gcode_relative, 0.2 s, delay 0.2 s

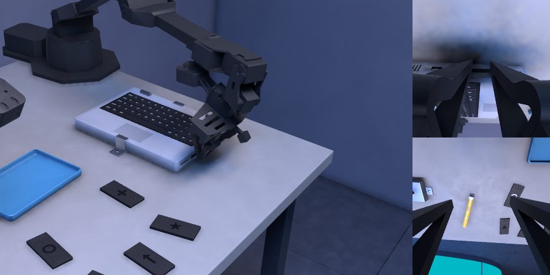R 376 -178 176, 1 -2 -100, 0 100 -2, 66. L 520 251 27, -40 5 -92, -14 -99 1, 20. Camera 938 -631 634, -37 78 -51, 89 46 6

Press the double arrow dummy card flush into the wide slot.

T2 G91 G1 X-1.9 Y0.7 Z-2.0 A0.1 B0.2 C0.0 S20.1
